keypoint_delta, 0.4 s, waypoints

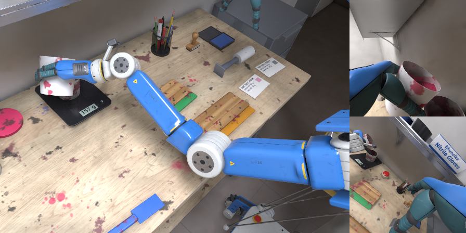R 254 446 779, 0 100 0, -74 0 67, 96, tips 15 -12 123, 21 106 124, 4 106 125. L -257 629 642, -59 73 34, 78 42 47, 92, tips 15 10 124, 20 -98 126, 4 -96 126. Camera 786, 11 76 64, 99 -14 0

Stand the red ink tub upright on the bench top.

R501500500500499499500499499 L501499479489466531512496531t501469504i500517502m501516499
